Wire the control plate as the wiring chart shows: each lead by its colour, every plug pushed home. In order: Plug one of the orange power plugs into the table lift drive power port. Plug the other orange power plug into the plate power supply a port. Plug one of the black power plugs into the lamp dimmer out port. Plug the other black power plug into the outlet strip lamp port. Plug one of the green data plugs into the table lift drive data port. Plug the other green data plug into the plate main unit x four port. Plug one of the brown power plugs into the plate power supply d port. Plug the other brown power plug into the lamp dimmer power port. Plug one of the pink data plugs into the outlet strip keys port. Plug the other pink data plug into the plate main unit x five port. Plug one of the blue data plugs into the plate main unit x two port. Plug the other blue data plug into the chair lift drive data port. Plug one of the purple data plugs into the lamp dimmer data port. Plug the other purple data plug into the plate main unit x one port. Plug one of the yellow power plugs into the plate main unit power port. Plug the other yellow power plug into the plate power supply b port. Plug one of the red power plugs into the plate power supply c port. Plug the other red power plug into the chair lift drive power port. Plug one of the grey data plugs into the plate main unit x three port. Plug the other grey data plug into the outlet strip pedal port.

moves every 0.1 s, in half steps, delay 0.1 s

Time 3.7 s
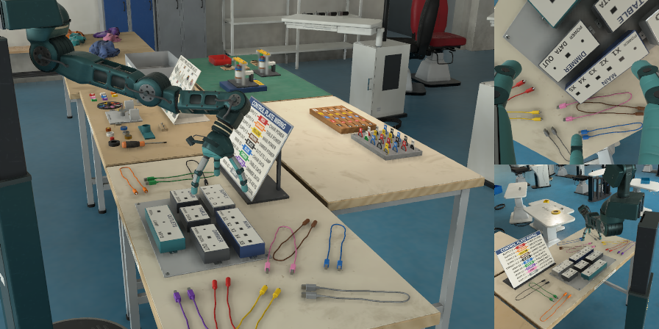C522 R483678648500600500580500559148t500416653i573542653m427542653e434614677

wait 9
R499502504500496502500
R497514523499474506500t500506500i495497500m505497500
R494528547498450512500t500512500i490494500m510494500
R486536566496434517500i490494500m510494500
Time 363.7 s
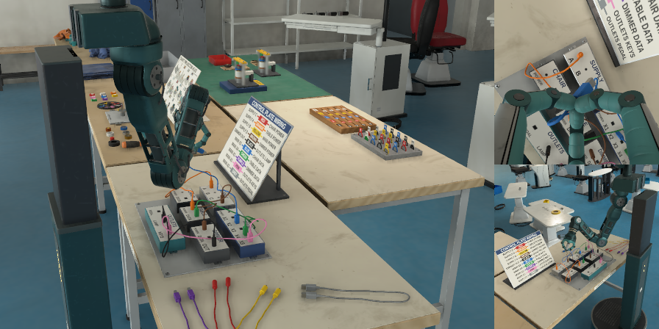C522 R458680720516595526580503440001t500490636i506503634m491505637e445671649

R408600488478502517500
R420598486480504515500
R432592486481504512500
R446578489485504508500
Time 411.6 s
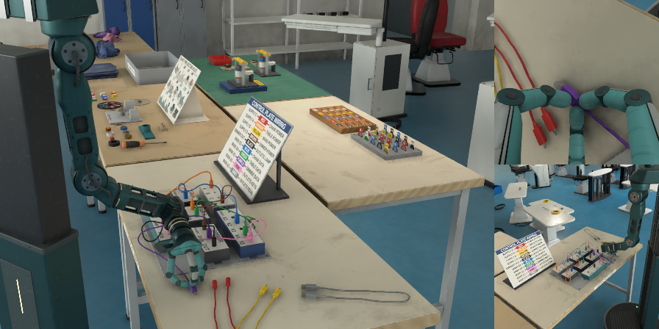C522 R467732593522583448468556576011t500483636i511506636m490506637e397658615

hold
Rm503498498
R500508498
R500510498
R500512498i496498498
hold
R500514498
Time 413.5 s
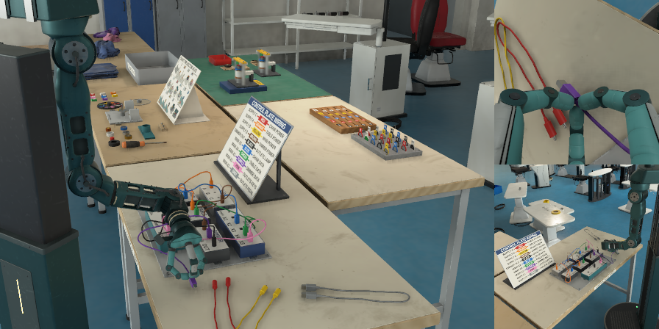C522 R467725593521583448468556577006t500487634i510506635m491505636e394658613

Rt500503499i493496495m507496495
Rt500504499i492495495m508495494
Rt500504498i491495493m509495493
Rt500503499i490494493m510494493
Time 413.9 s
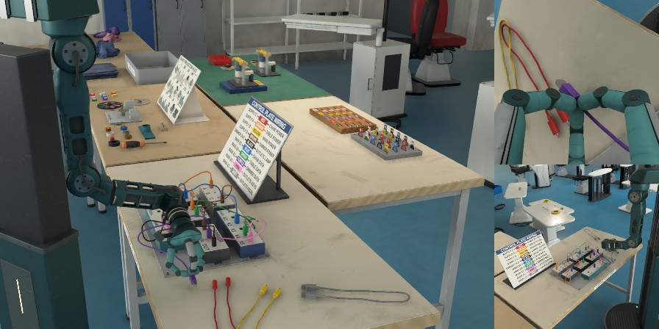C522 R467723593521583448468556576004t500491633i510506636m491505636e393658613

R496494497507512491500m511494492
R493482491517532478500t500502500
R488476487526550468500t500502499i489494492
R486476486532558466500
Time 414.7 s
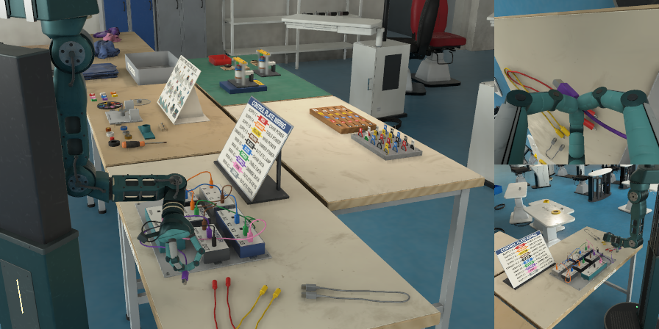C522 R463718589526588461530531590001t500493633i509505636m492505636e390658613

R478490499532562466500
R478492501532562466500m512493491
R478494505532562466500
R479496509530562466500
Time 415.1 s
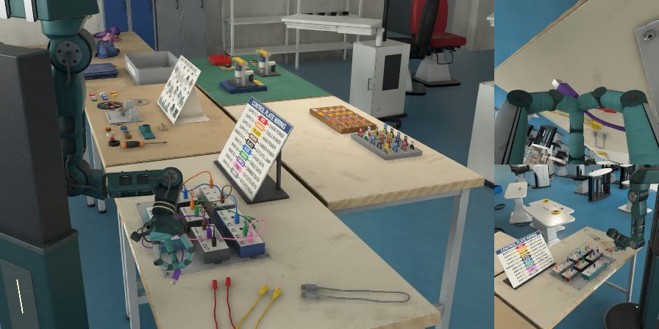C522 R458716589533589469571498570001t500493633i508505637m492505637e386658613

R478496515530562468500
R480496521532564468500
R481496527532564470500
R480496533533564474500
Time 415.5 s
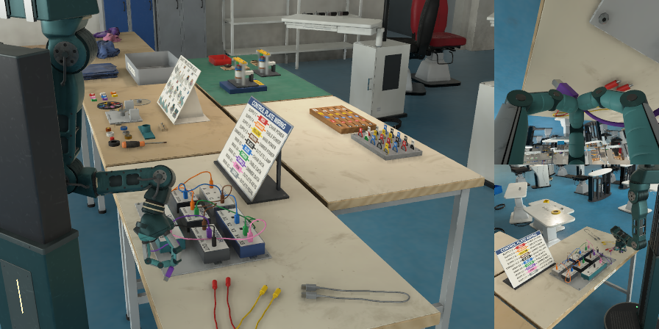C522 R454715592541587471590467528001t500493633i508505637m492505637e380657614

R481496539534566480500
R484498546536568485500
R487500554537568491500
R488500562538566497500
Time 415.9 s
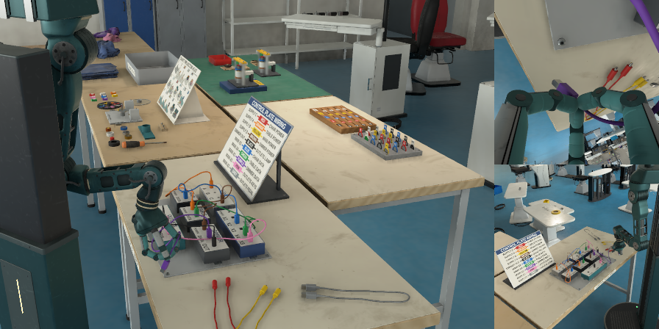C522 R450714600541587472584452475001t500493633i508505637m492505637e375656615

R490502568541564507500
R493504573542564515500
R499506573541562525500
R503506572538558531500
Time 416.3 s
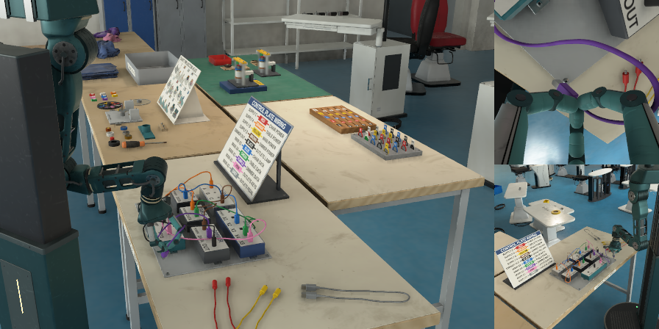C522 R447714614526595481561469428001t500493633i508505637m492505637e377656615

R505508558532546530500
R503514538521532524500
R501518520512516515500
R498520512505506505500
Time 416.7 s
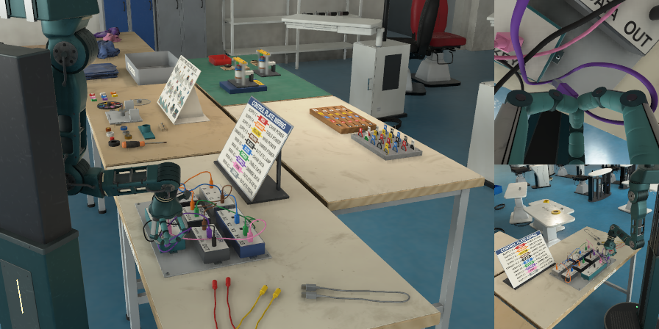C522 R447717627502600498536497407001t500493633i508505637m492505637e386658615

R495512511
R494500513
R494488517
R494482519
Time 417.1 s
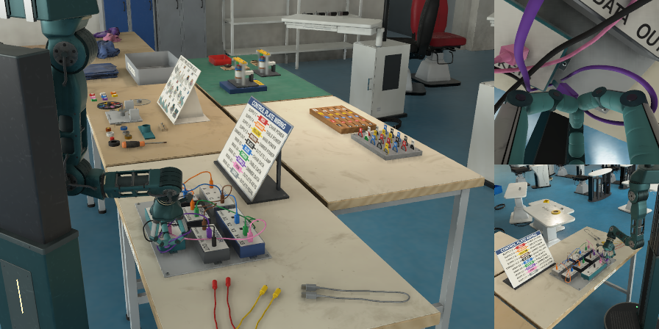C522 R446719630500600500534500406001t500493633i508505637m492505637e386658614

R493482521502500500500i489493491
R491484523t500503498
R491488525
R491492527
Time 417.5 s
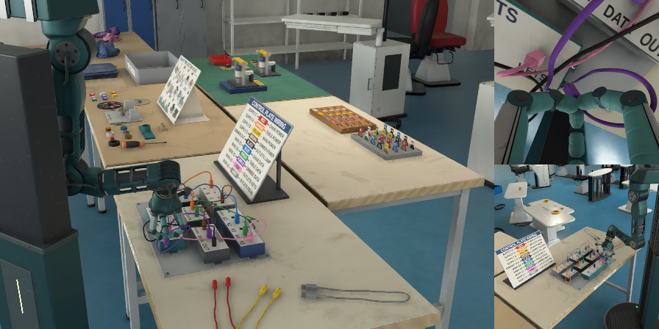C522 R445715634500600500534500406001t500493633i508505637m492505637e385658614

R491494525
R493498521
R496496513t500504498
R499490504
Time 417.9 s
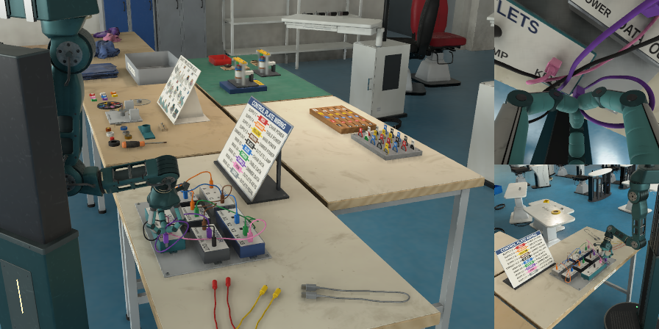C522 R443714639500600500534500406001t500493634i508505637m492505637e384658612

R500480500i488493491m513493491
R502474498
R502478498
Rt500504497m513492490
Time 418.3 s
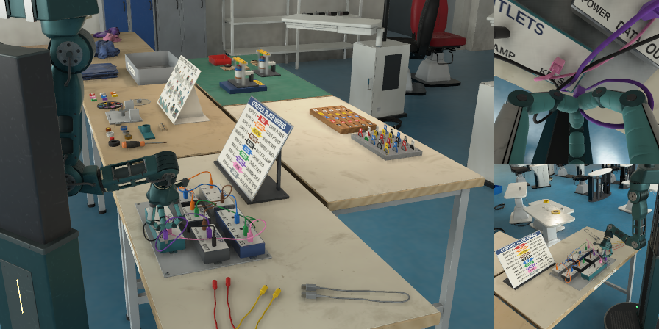C522 R443710639500600500534500406000t500494634i508505637m492505638e384658612

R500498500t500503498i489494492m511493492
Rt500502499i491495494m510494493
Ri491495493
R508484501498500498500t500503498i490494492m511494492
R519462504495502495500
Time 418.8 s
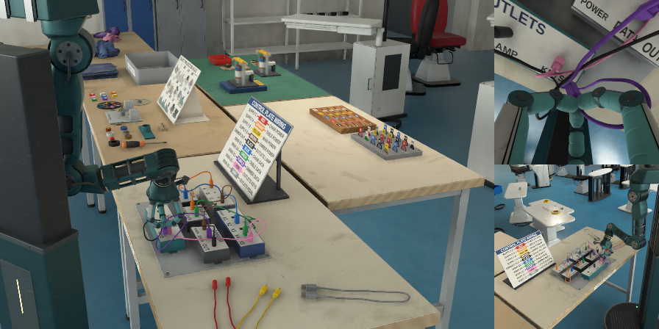C522 R443709639500600500534500406000t500493635i508505638m492504638e384658612

R534440514495504489500
R547426524496506484500
R564422540496506484500
R578426559496506484500
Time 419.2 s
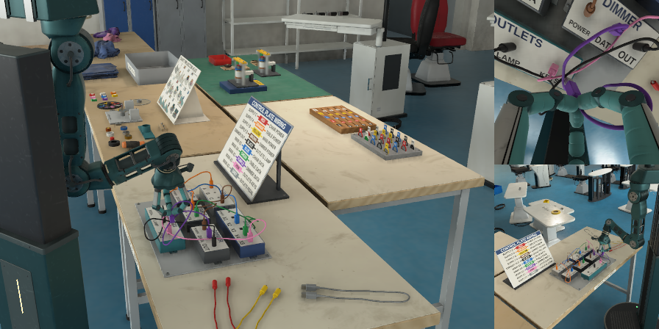C522 R450698642507600497531495405000t500493635i508505638m492504638e389658613

R590440575494504487500
R595458585489500491500
R598480590482496498500
R598500592476492503500t500504497i488493491m513493490
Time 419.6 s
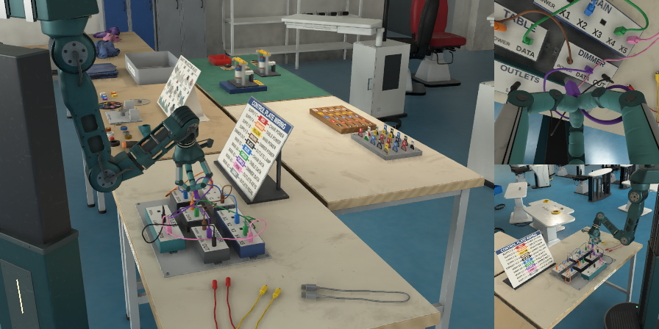C522 R468685656516598491528487405000t500493635i508505638m492504638e410657621

R589522585474492505500t500505496i487493489m514492489
R576542575477492507500t500506496i486492489m515491488
R558558561477492507500
R542570547479492507500
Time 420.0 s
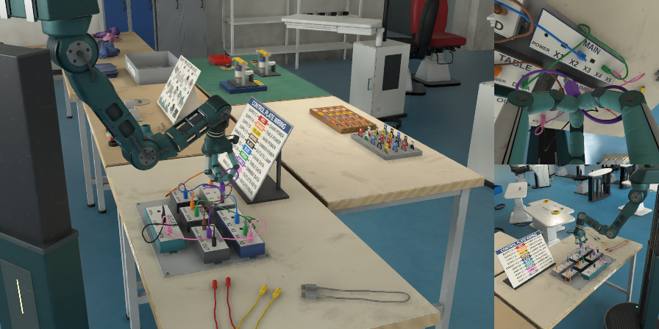C522 R486689674513596474533471410000t500494635i508505638m492504638e431647638

R526570533482492504500i486492488
R515560520490492503500t500506495
R505546511494494501500
R502536502
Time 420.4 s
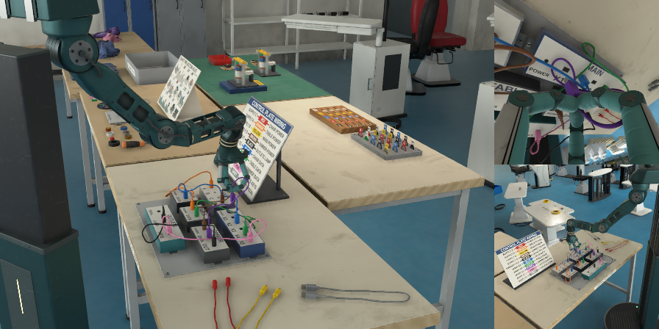C522 R493702682511592462539461417000t500494635i508505638m492504638e441637649

R499528496t500505496i487493489m514492489
R499522492t500504497i489494491m512493491
R498516488
R498508484
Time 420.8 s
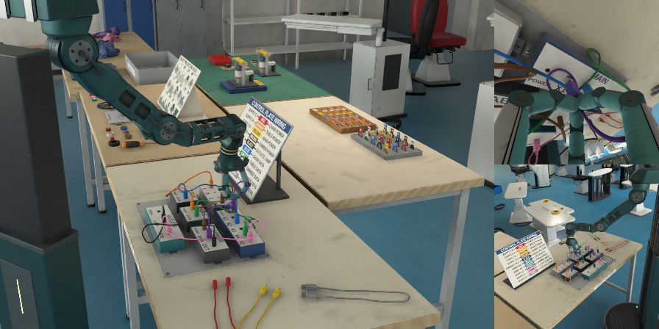C522 R493708681511591461540460418000t500494635i508505638m492504638e442635650

R498500484
hold
R499500496
hold
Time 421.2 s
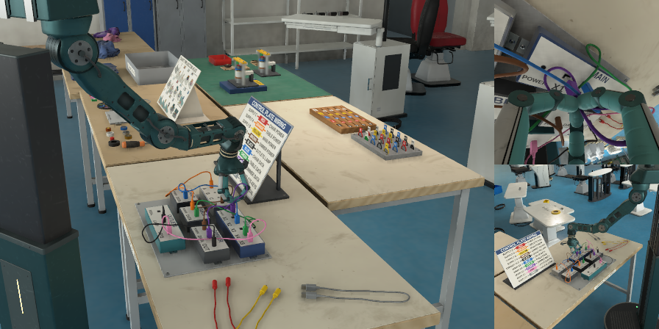C522 R493709679512591461540460418000t500494635i508505638m492504638e441637648

hold
R495502505
R491506507
R493506505
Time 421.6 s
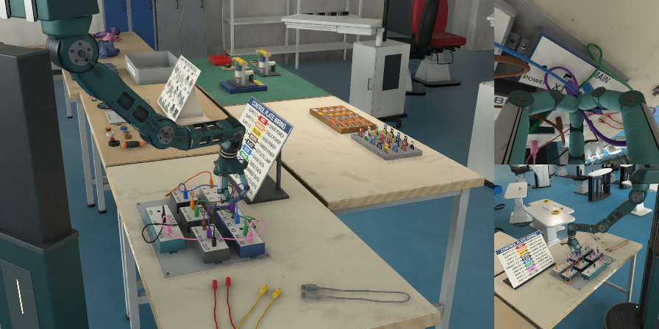C522 R492709679511591461540460418000t500494635i508505638m492504638e441637648

R500504500
R508502497
R511502495
R513500494
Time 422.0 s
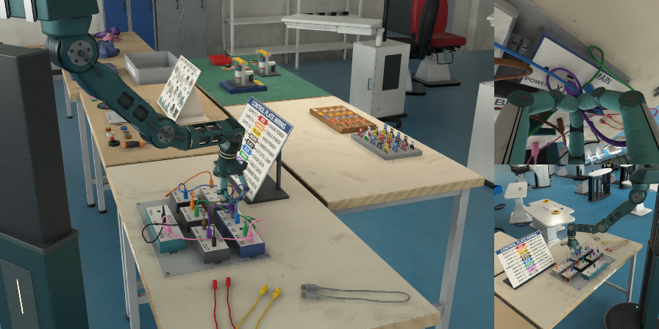C522 R492710679512591461540460418000t500494635i508505638m492504638e441637648

R513500494
R513500494
R511500495
R504498498
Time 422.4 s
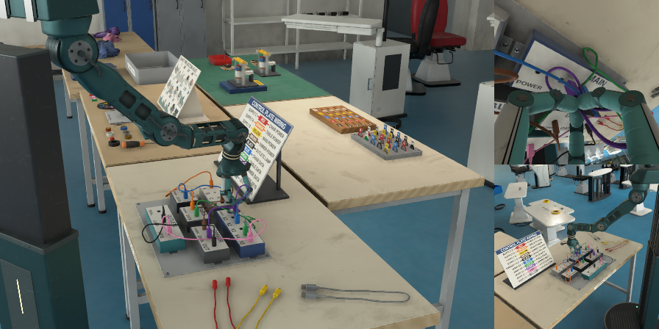C522 R495710678511591461540460418000t500494635i508505638m492504638e443635649

R494496501
R484496502
R482496500
hold
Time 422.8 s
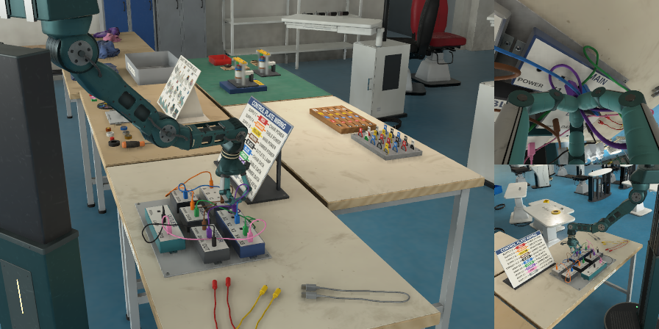C522 R494709678511591461540460418000t500494635i508505638m492504638e442636648

R496500501
hold
hold
R500502502t500505496i488493490m513492489
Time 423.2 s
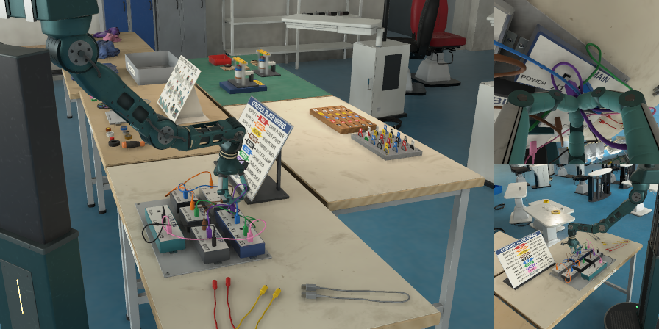C522 R493709678512591461540460418000t500494635i508505638m492504638e441637648

R500504502t500506496i486492489m515491488
R500506502t500506495i486492488
R500506500
R500508500m515491487
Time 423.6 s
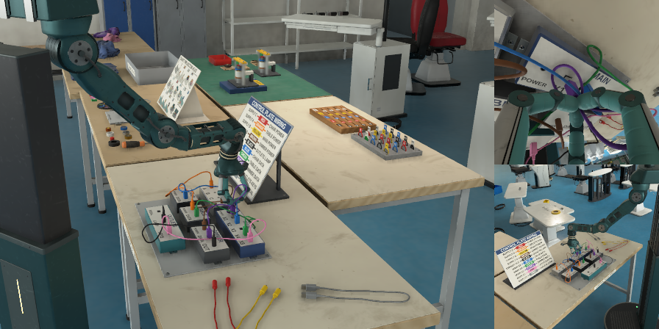C522 R493710679511591461540460418000t500494635i508505638m492504638e441637648

R500508500
R500508500
R500508500502500500500
R500508498510500503500t500508494i484491486m517490485
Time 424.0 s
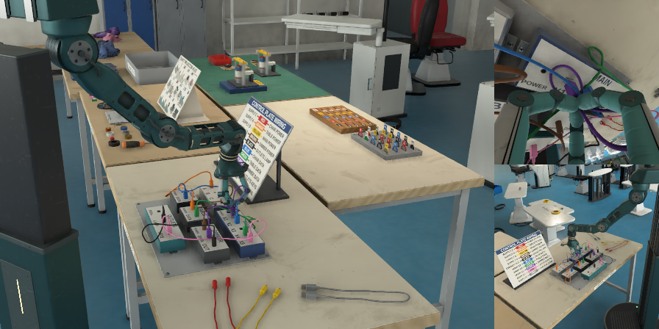C522 R493712679512591461540460418000t500494635i508505638m492504638e442636648

R499506496517500506500t500509493i483490484m518489484
R499506496521500507500t500510492i481489483m520489482
R499506496523500507500
R498508496523500509500
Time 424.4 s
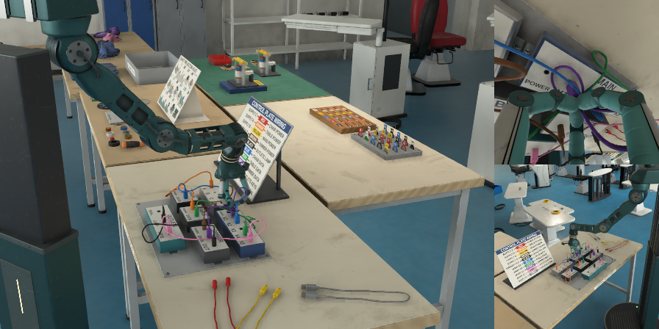C522 R493712679508596472541472414000t500494635i508505638m492504638e441639645

R498508496521498509500
R498510498521498507500
R498510498521500507500
R498512496523500509500
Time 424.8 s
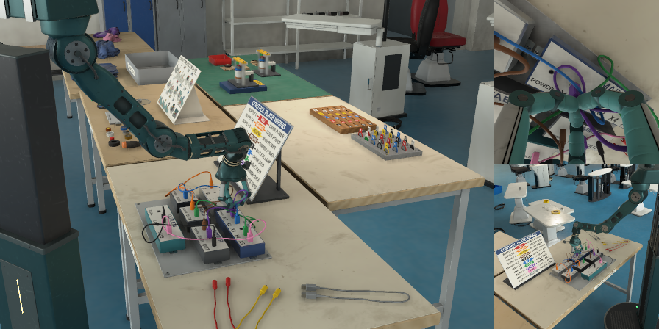C522 R492713679504599488543488411000t500494635i508504637m492504638e441641640

R498512496521500507500
R496510499513500504500
hold
hold
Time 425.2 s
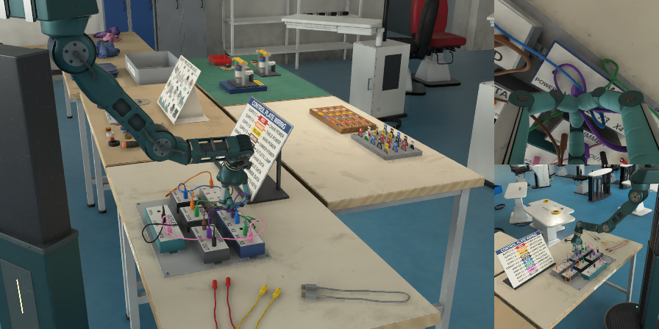C522 R492713678500600500543500410000t500494635i508504637m492504638e442642636

R496508501500500502500
hold
hold
hold
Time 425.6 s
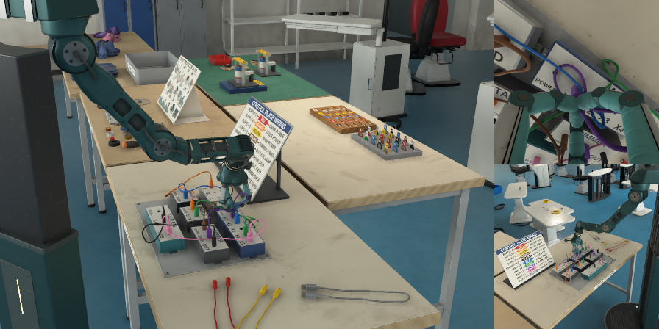C522 R492713679500600500543500410000t500494635i508504637m492504638e442642636

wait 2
R496510501t500512490i479488480m522487479
R494514499501498504500t500512489i478487479m523487478
R492518497
R490520497499500504500
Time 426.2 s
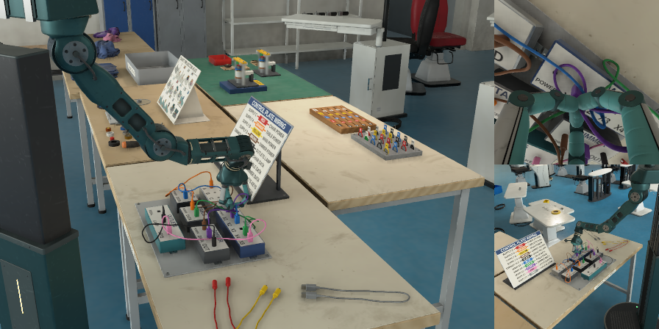C522 R492713679499600500544500410000t500494635i508505637m492504637e442641636

R488524498497500504500
R485526496497500506500
R485526496
R485528496
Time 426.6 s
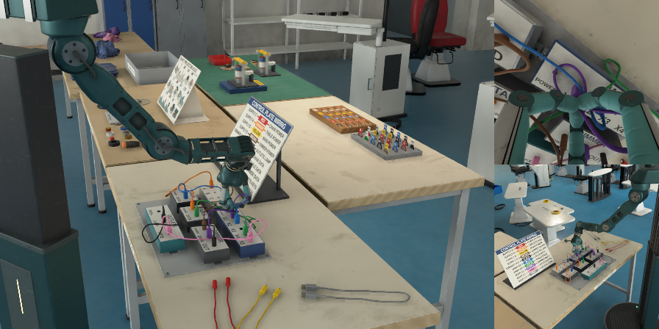C522 R492714678498600500544500410000t500494635i508505637m492504637e443640636

hold
hold
R492514499498500502500t500512490i478487480m522487479
R500502500500500502500t500506494i485491486m515491486
R500500500t500494500i499500495m501500495
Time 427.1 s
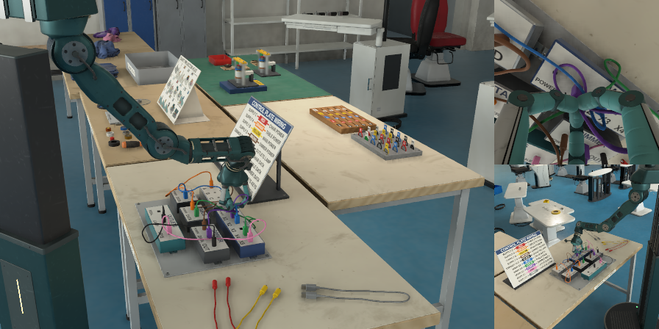C522 R492714678498600500544500410000t500494635i508505637m492504637e443641636

R500500500502500500500t500485503i510506499m490506499
R500496500t500484504i512507500m488507500
R500488498t500489502i512507501m487507501
R500468498i506503501m493504501
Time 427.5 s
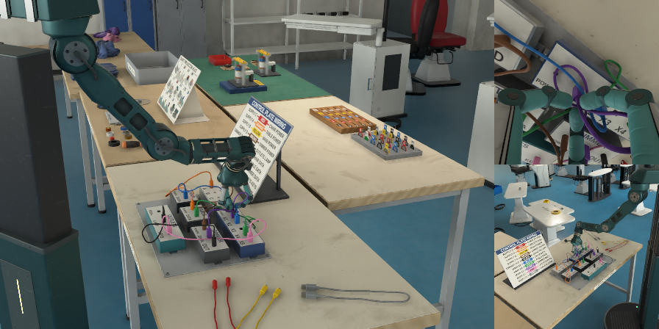C522 R492714679498600500544501410017t500482637i514508635m486508635e443641636

R500448500i501501501m498501501
R500430500m501499500
R504426498500502500500i499499500
R530432480504506498500
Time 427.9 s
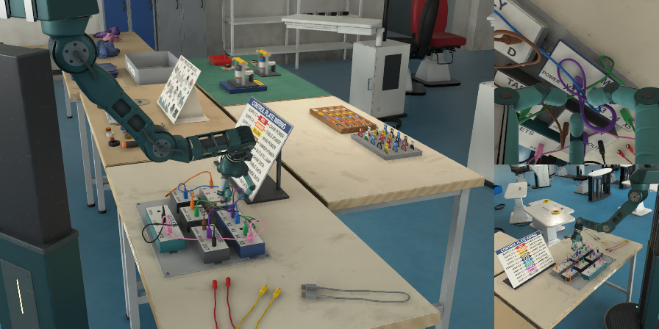C522 R492704679498600501544501410029t500478637i520511637m480512637e441642635

R557440460510512497500
R581444441515518494500
R594444430517520490500
R597442423515520488500
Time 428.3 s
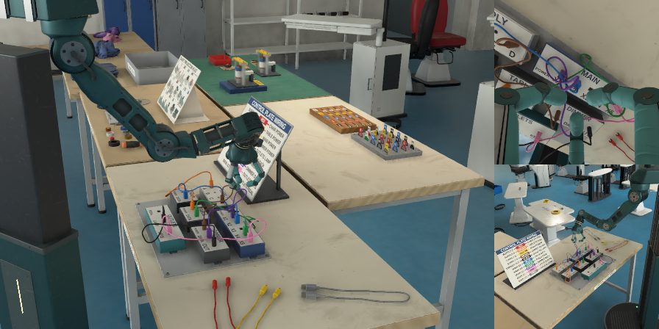C522 R503690672501600507537506407028t500478637i519511637m481511636e446640631

R595440421514522486500
R593440422516522486500
R590440418516522486500
R586442418514520484500
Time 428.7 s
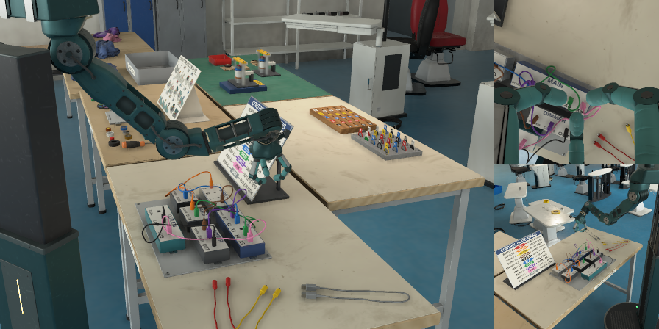C522 R523678656512598518523515404028t500478637i519511637m481511636e455634621

R583444421514520484500
R572448430512520486500
R557456442509516489500
R532474466505510493500
